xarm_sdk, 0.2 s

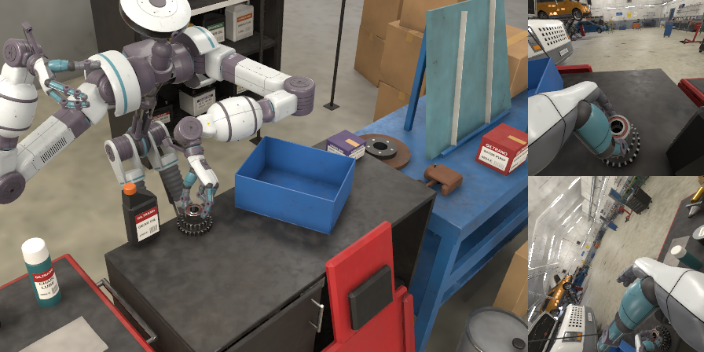R 410 -428 505, 70 71 -4, 68 -69 -25, 119, tips 21 -14 152, 30 130 154, 6 130 155. L 609 -237 71, 11 -44 -89, -97 -25 0, 34, tips 22 -21 153, 21 -94 155, 9 -56 79. Camera 1730 -1017 1217, -58 56 -60, 68 74 3
right.set_servo_cartesian([409.6, -427.8, 504.6, -99.7, -75.3, -35.1])
right.set_gripper_position(850)
right.move_thumb(21.3, -13.6, 151.9)
right.move_index(29.9, 129.6, 153.6)
right.move_middle(5.8, 130.2, 154.5)
left.set_servo_cartesian([608.7, -237.0, 71.2, 179.8, -27.3, -75.2])
left.set_gripper_position(241)
left.move_thumb(21.7, -20.8, 153.3)
left.move_index(21.4, -94.2, 154.6)
left.move_middle(8.5, -55.6, 79.4)

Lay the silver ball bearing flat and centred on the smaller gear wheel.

right.set_servo_cartesian([409.7, -427.8, 504.5, -99.3, -75.3, -35.4])
right.move_thumb(21.2, -13.5, 151.9)
left.set_servo_cartesian([608.5, -237.2, 69.3, 179.2, -27.4, -75.4])
left.set_gripper_position(130)
left.move_thumb(23.7, -46.5, 148.3)
left.move_index(24.6, -68.9, 149.6)
left.move_middle(8.5, -55.6, 79.3)
